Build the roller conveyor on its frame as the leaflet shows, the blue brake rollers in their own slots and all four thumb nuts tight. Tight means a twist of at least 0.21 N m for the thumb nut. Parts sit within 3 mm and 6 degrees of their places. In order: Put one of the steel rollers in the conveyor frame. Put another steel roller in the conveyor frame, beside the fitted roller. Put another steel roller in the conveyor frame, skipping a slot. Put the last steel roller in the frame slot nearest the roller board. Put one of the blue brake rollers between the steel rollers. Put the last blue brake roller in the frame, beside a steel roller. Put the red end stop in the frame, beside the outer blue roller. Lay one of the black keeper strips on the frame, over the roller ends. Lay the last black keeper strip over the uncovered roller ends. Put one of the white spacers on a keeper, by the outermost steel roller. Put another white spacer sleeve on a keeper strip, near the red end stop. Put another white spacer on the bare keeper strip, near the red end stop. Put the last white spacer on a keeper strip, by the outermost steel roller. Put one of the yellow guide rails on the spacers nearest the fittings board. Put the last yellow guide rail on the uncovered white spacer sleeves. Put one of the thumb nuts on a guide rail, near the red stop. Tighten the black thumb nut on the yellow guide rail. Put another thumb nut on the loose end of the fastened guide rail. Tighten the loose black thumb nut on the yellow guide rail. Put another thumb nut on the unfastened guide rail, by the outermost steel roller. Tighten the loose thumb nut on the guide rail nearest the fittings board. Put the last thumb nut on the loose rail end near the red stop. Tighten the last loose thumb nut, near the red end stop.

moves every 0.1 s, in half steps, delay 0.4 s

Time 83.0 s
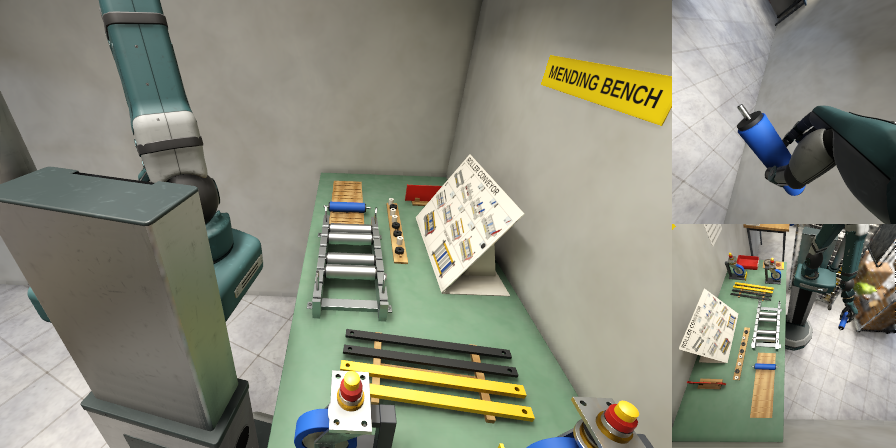C531 R380615466519593532413501550021t514521625i515569625m506545563e422488401

B504500449
R503498500 B504500442
B505500437
B506500431
R501498501 B506499427
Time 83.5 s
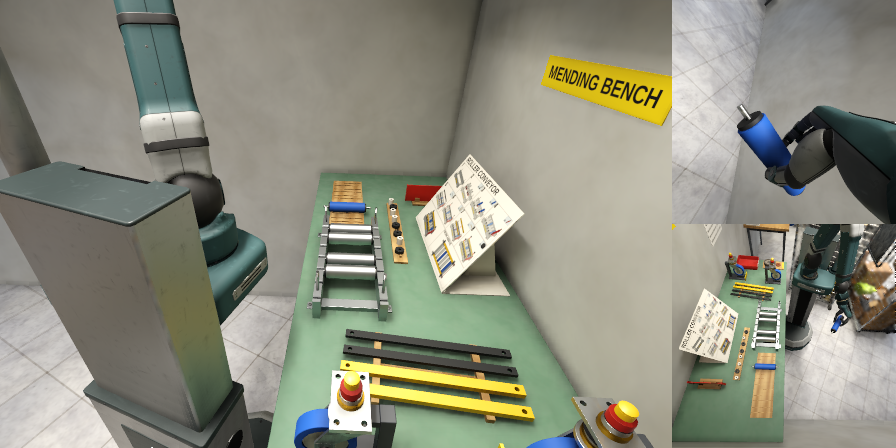C531 R395615474523593529421501561021t514521625i515569625m506545563e426488403

B506499422
B506499419
R501498499 B507499417
B507499415
B507499413
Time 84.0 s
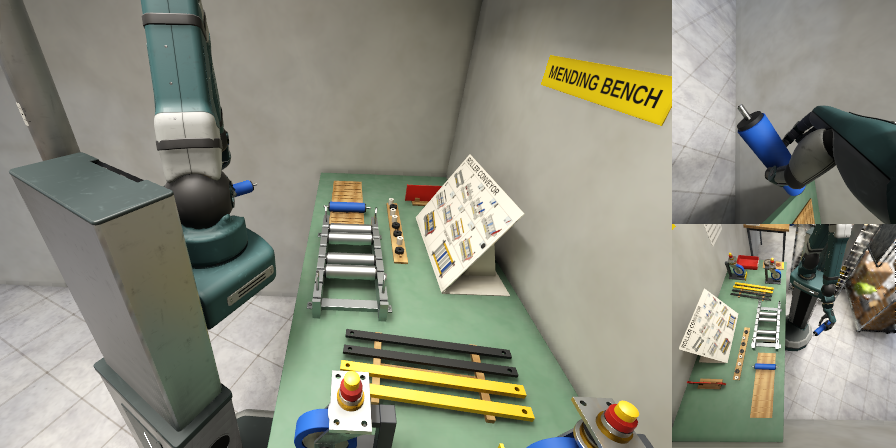C531 R424615482530593523438501578021t514521625i515569625m506545563e437488406

B507499412
B507499412
B507499413
B507499415
B507499416
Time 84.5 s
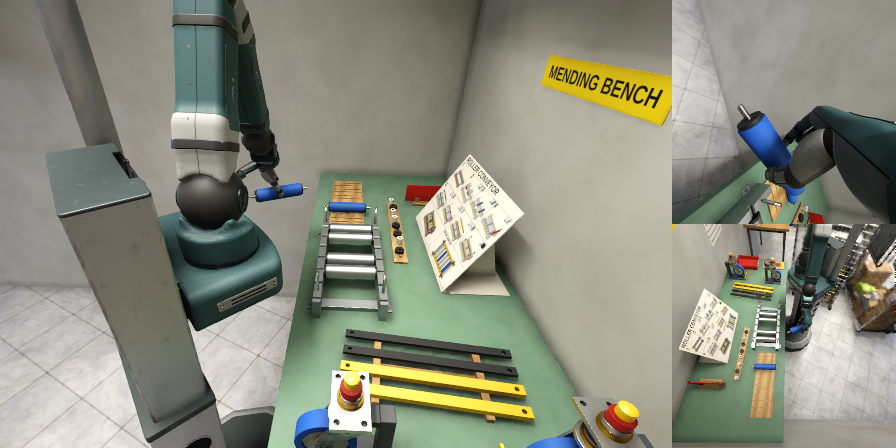C531 R462615483535593513465501593021t514521625i515569625m506545563e451488406

B506499419
B506499423
B506499427
B506499432
B505499437
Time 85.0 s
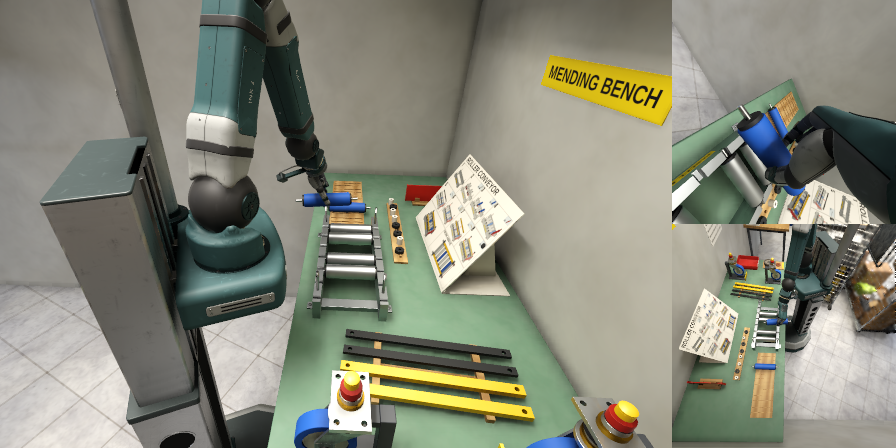C531 R499615472538593501495501600021t514521625i515569625m506545563e465488402

B504499443
B503499448
B503499455
R500498500 B503500462
B503500470
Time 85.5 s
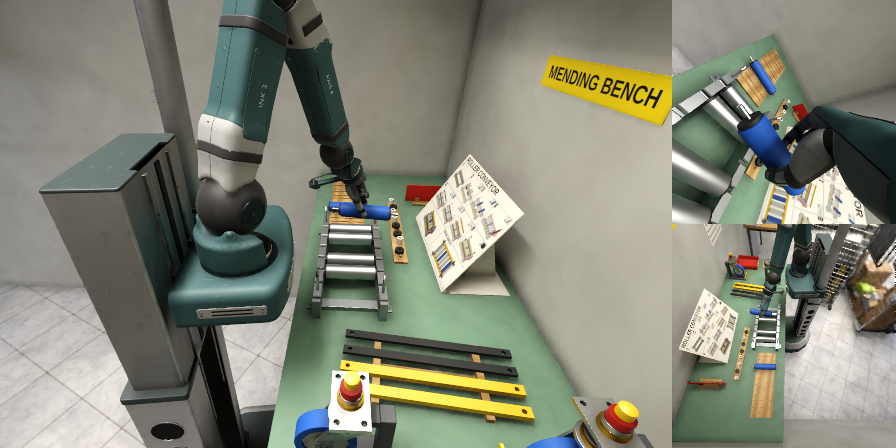C531 R525615455537593492520501598021t514521625i515569625m506545563e475488396

R499498501 B502500478
B501500485
hold
hold
hold
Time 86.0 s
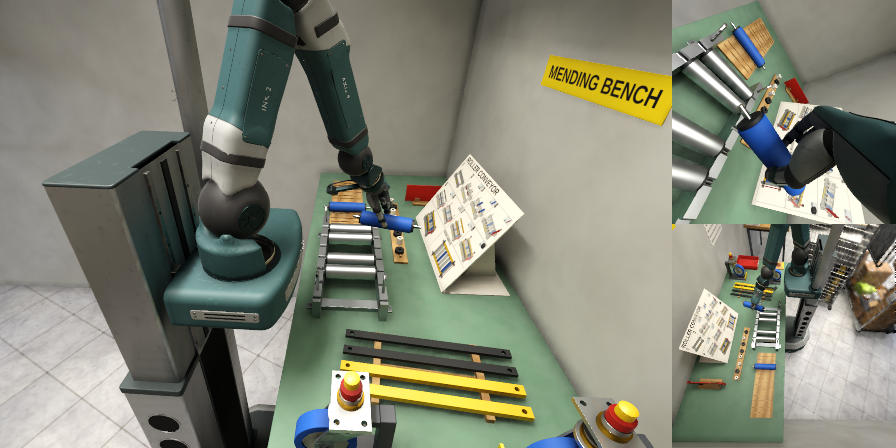C531 R537615443535593487533501595021t514521625i515569625m506545563e480488391

R486514514500494500500
R470530532500488500500
R454546547499482501500
R443554557499480501500
R433558561500476500500
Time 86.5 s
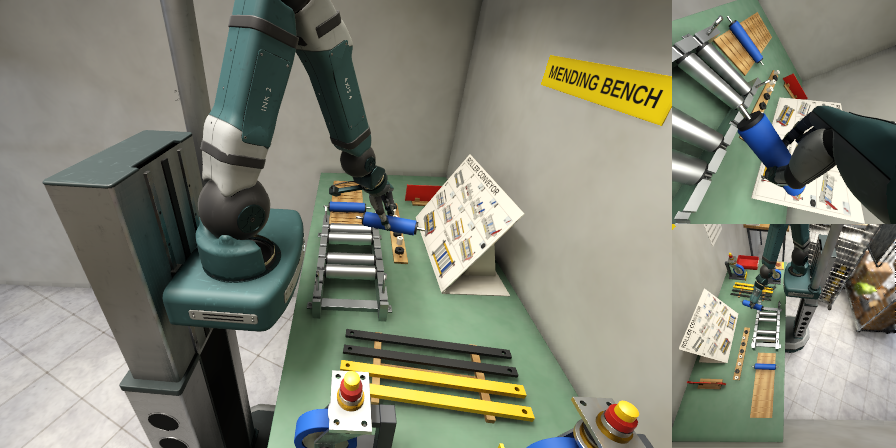C531 R539615441535593486535501594021t514521625i515569625m506545563e481488390

R428558558501476501500
R431554546501478501500
R441548534500482500500
R460540519501488499500
R479532509501494499500
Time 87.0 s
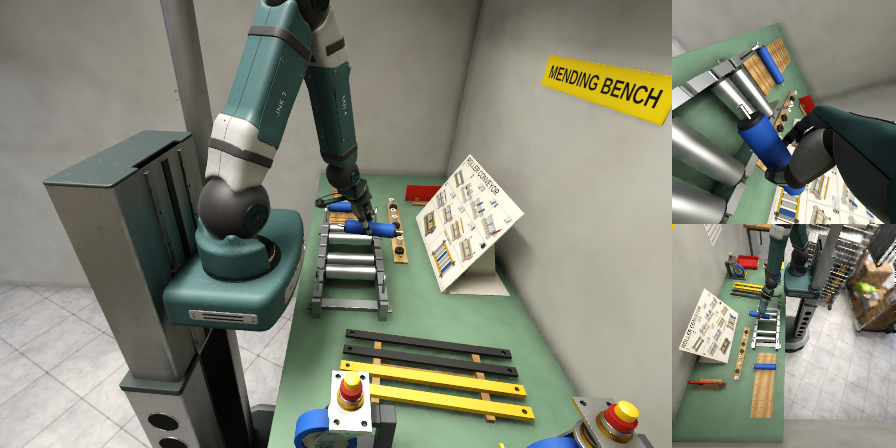C531 R527627453536593491520502598021t514521625i515569625m506545563e486494403

R491518503
hold
R497498500
hold
hold
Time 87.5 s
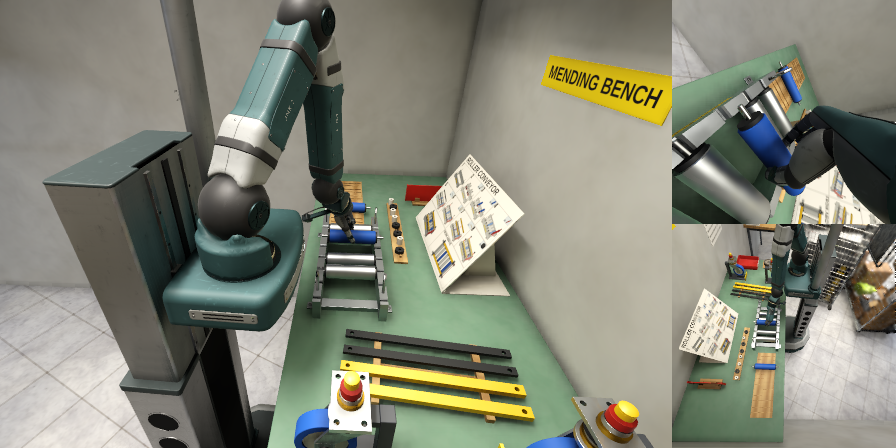C531 R515640460538593496506501600021t514521625i515569625m506545563e488502416

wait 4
R501498499
hold
hold
hold
R497508503
R496520504499498501500
R496524501
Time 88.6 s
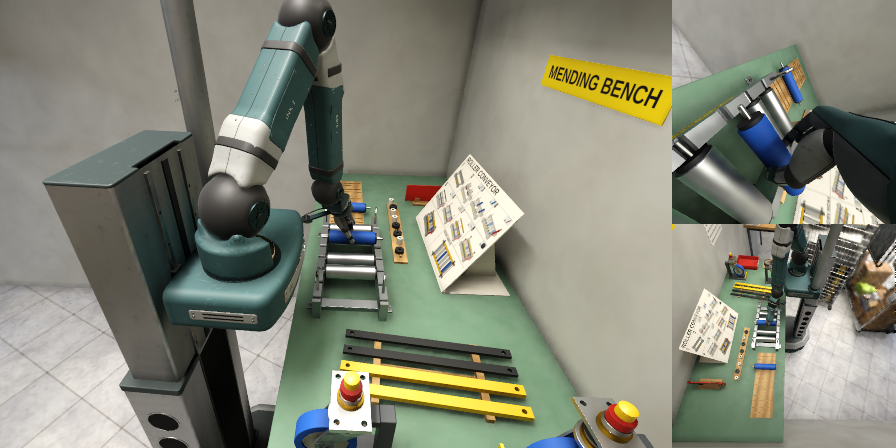C531 R515640460538593497506501600021t514521625i515569625m506545563e488503417

R500518500
R501510499
R503504500
R497502500
R494504500
R496508498
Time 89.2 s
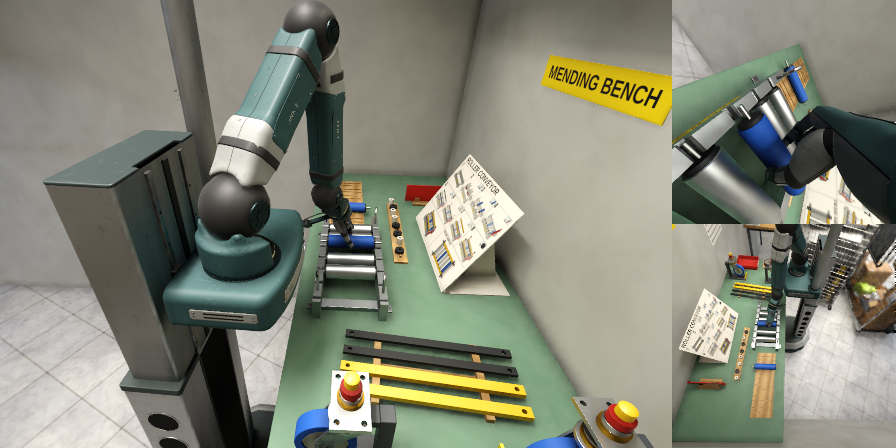C531 R515644461537593496506502600021t514521625i515569625m506545563e490506421

R501512499
R503516500
R500520500
R500516500
R501512499
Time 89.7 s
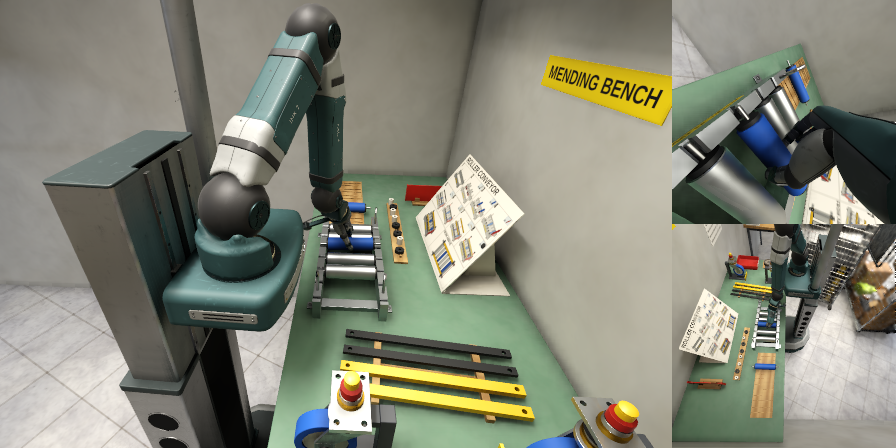C531 R514646461537593496506502600021t514521625i515569625m506545563e490508422

R501504499
R500500500
hold
hold
R500500500t502521495i502481494
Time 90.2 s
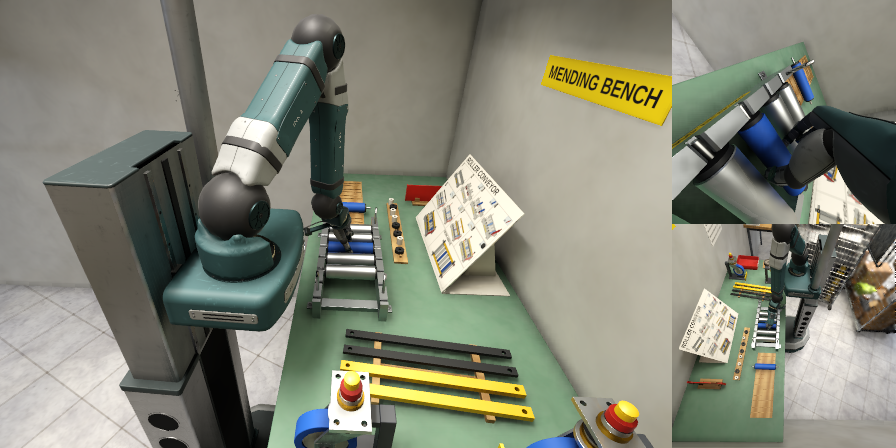C531 R515650461537593496506502600021t515521625i515569625m506545563e492512426

Rt501509498i501492498
Rt500499500i500501500
Rt500497500i500503500
hold
hold
hold
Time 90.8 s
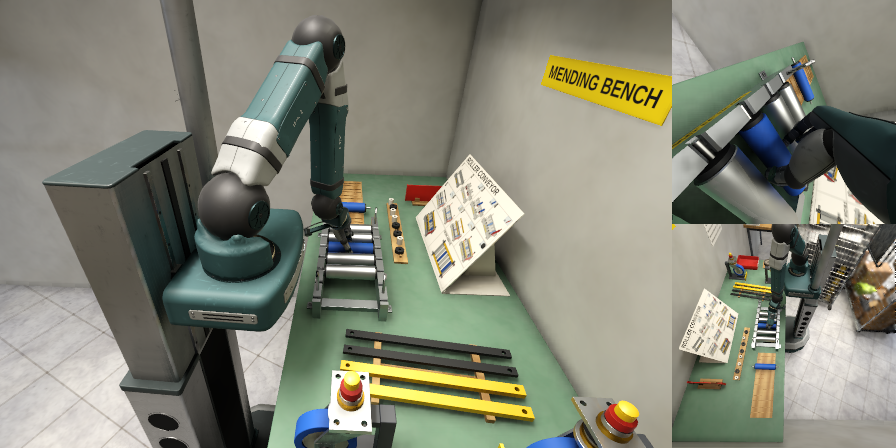C531 R515651461537593496506502600022t514521625i515570625m506545563e492512426

Ri501503500
hold
hold
Ri500504501
hold
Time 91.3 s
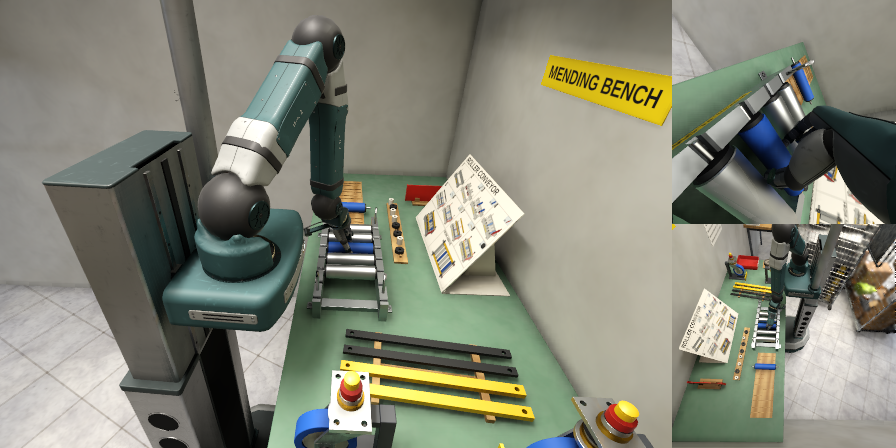C531 R514650461537593497506501600025t514518625i515571625m506545563e492512426

R497492500
R493480501500498500500t500498500i501507500
R487466501500496500500
R483460502499496501500i500502500m500499504
R485456517500496503500i499499500m500499506
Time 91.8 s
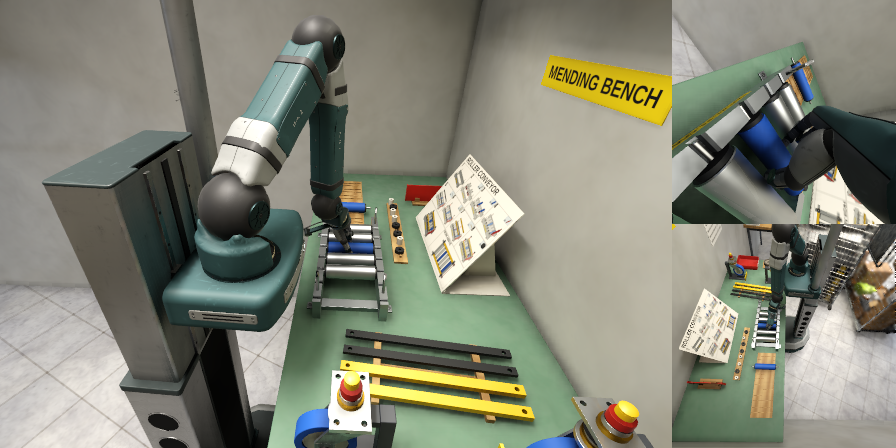C531 R514650461537593497506501600025t514518625i515571625m506545563e492512426

R489458535500498506500t501501500m500500506
R496466565501498507500m500500506
R499476592503498506500m500499505
R502486609504498507500m500499504
R503492616504498507500
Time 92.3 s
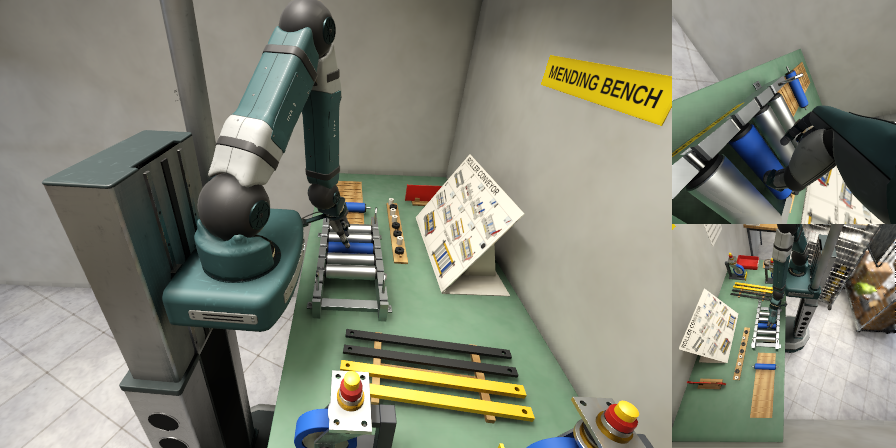C531 R511642462537593497503501600029t514516625i515577625m506544566e487505420

R501498617504498507500
R499500617504500507500
R499504617504500507500
R499504617506500506500
R499504617506500506500
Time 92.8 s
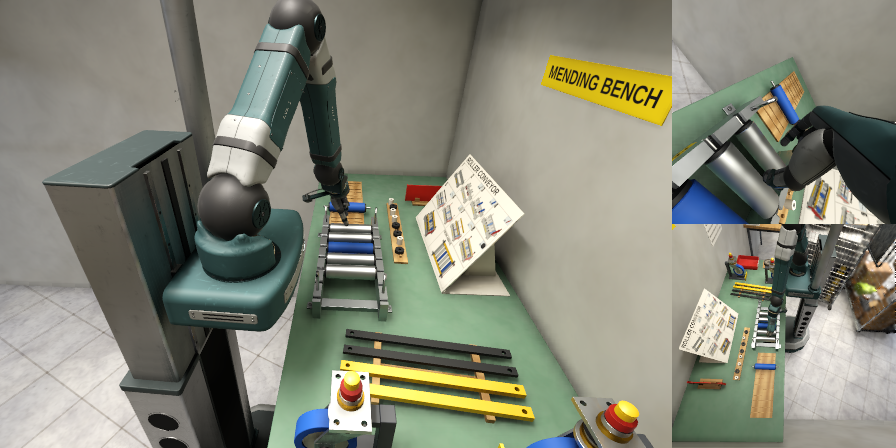C531 R511637485531595499502500600028t515517625i515576625m506543574e483505423

R499502617506500506500
R499506606504500504500
R499512592504502504500
R503520564504502504500
R505526537503502503500
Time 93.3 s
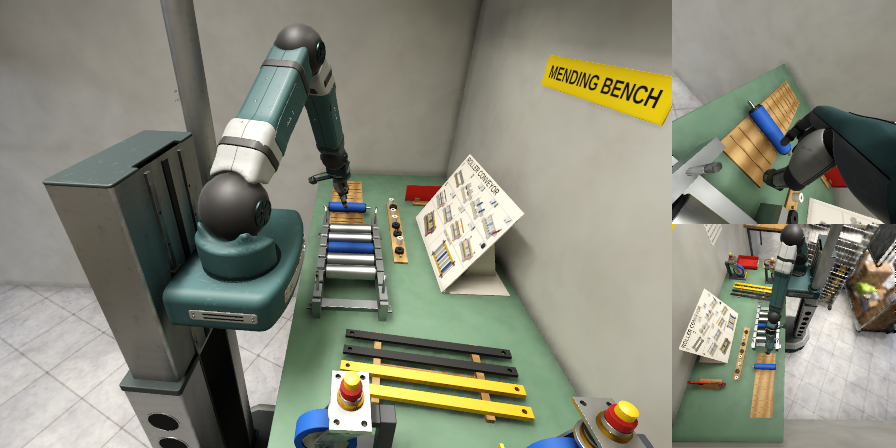C531 R511637516526597502502497600028t515517625i515576625m506543574e483517434

R504520513501502501500
hold
hold
R499500499
hold
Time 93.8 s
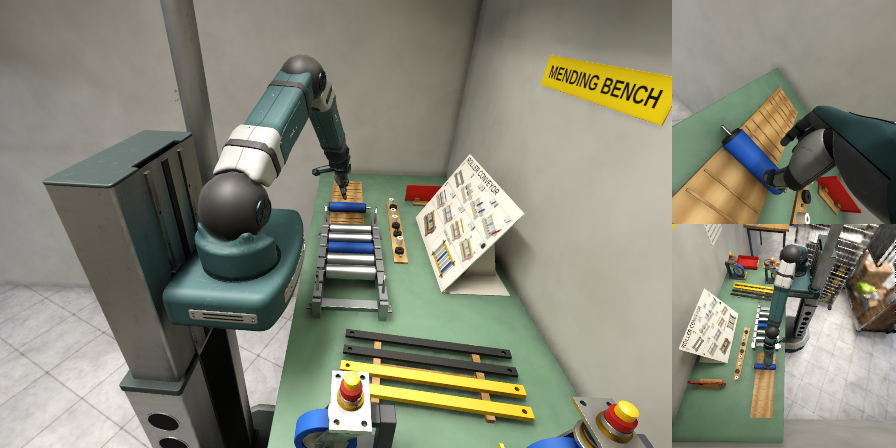C531 R511641536522597503503496600028t515517625i515576625m506543574e483530443

hold
hold
R504524502
R510546504
R511554503500502500500
R511544503
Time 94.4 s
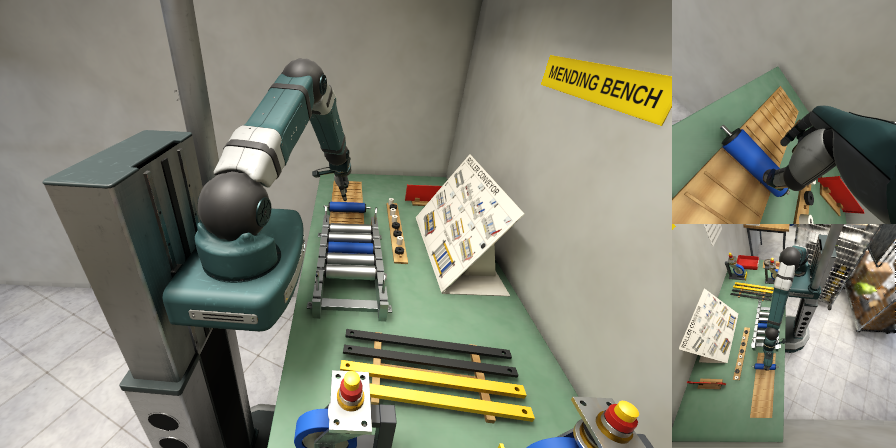C531 R511642537522598504504495600028t515517625i515576625m506543574e483531444

R508534500
R506526500t500505500i500495500
R503516500
R503508500t500505500i500495500
R501502499t500500499i500498500
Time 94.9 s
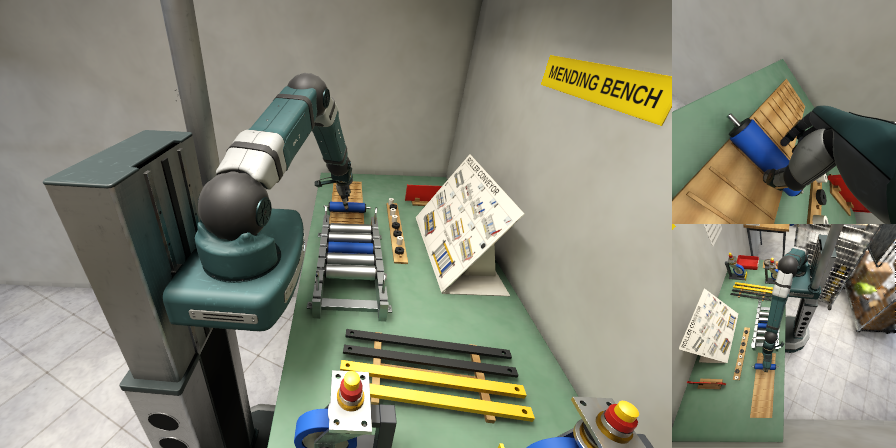C531 R513653537522598503505495600028t515517625i515576625m506543574e485539447

Rt501508498i501492498m500500499
Rt501517496i502483496m500500497
Rt502524494i503477493
Ri503478494m500500497
Ri503478494m500500497
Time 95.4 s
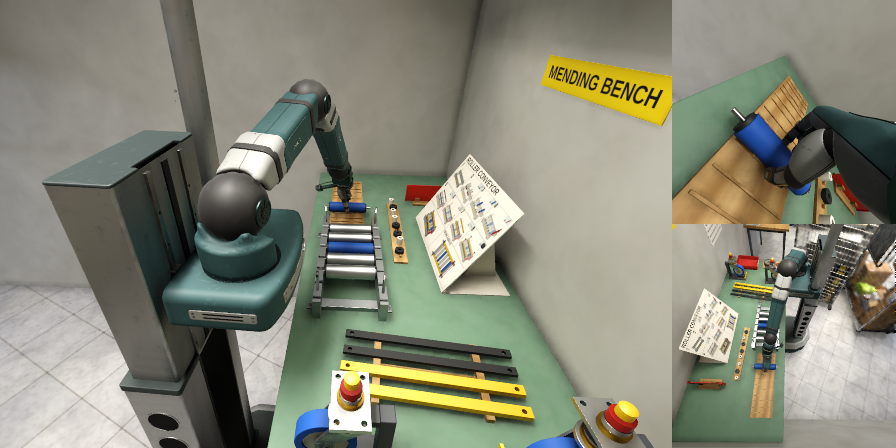C531 R514656537522598503505495600023t515520624i515572625m506543574e486542448

R500498500m500500497
R500486500m500500497
R500470500
R500452500500504503500t502523494m500500497
R500442497500508508500
R502450496498514513500m500500497
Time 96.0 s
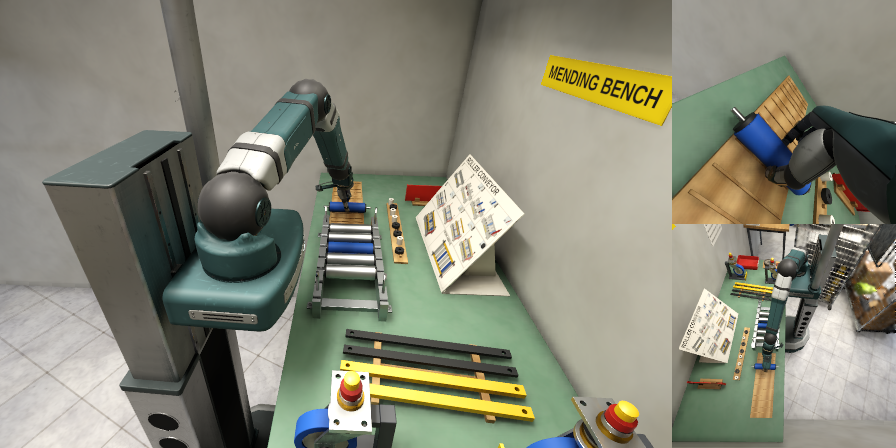C531 R514656537522598503505495600020t515522624i515571625m506543569e486542448

R503464494497520517500
R504472490497524520500
R505472485497524520500m500502499
R502470476497526520500
R502470470495530521500
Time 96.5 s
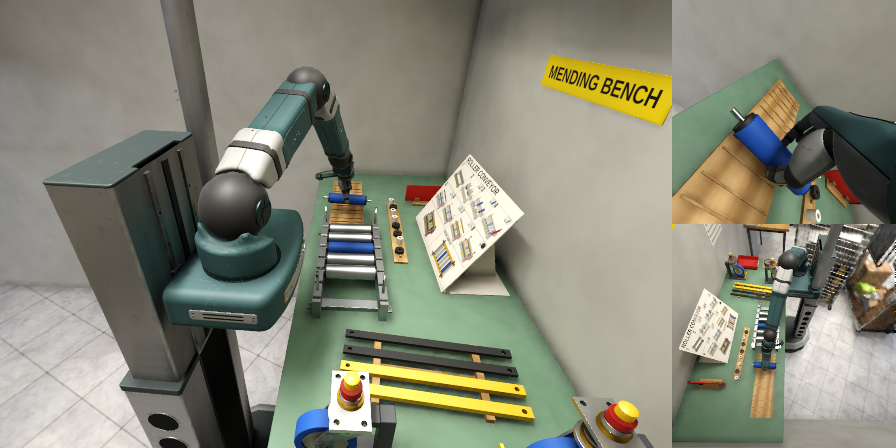C531 R514647537519598502509496599020t515522624i516571625m506543565e485535445

R504470463497532523500
R505470459495532521500
R505472453495532521500
R504474452494532520500
R504476449495532518500
